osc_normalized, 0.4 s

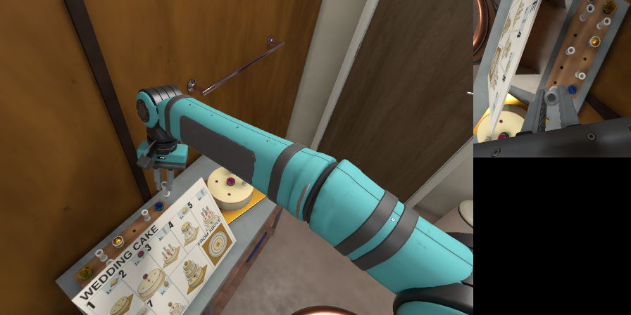R 723 -58 238, -4 21 -98, 82 56 9, 17. Camera 372 173 763, 35 -59 -72, -83 -56 6

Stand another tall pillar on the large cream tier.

[-0.177, -0.516, 0.070, -0.020, -0.015, 0.114, 0.77]
